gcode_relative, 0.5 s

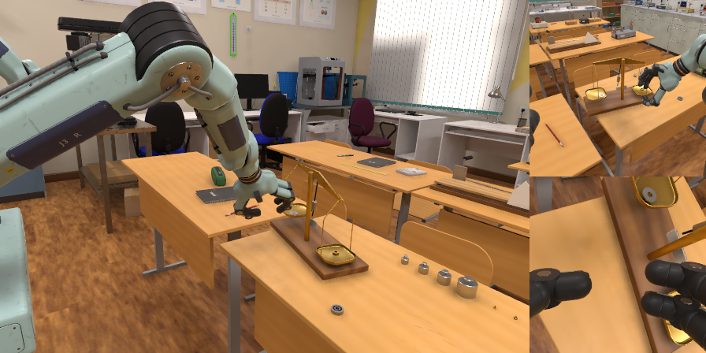R 768 -62 156, 57 32 -76, 77 -52 36, 43, tips 0 -34 158, 15 32 160, -15 32 160. L 468 261 444, 81 -54 -22, -54 -84 6, 152, tips 0 92 177, 15 -91 178, -15 -91 178. Camera 211 -836 538, 55 79 -28, 82 -57 3

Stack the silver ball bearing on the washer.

T1 G91 G1 X-10.4 Y-100.2 Z-17.0 A-7.1 B11.5 C-0.5 S42.9
T2 G91 G1 X-0.1 Y0.2 Z0.0
